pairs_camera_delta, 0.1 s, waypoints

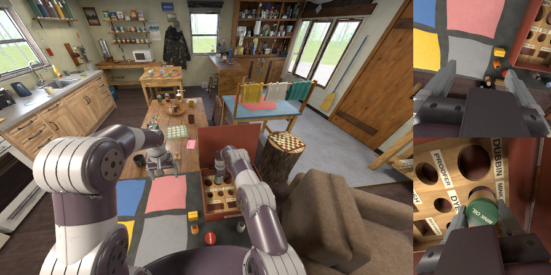R 85 281 958, -1 78 63, -12 -63 77, 56. L -194 176 639, 0 77 63, 99 -8 10, 94. Base. Camera 898, 0 -77 -63

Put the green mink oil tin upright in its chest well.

R: position x=+0 y=+7 z=+6 rotation rx=+0.3 ry=-0.3 rz=-0.6 grip=-5 | L: position x=+0 y=+0 z=+0 | base forward=+0 left=+0 turn_left=+0.0
